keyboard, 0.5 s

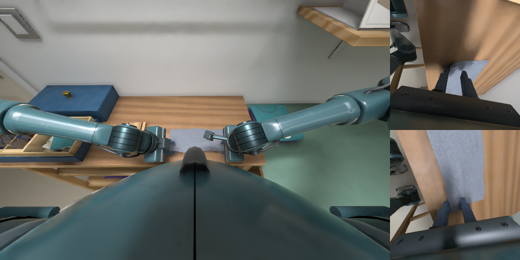R 114 450 243, -6 93 36, -1 -37 93, 28. L -93 450 243, 37 86 35, -1 -37 93, 28. Base. Head 0 54. Camera 475, 0 81 59, 100 0 0

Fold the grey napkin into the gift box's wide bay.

R> r2 s11 L> r3 s11
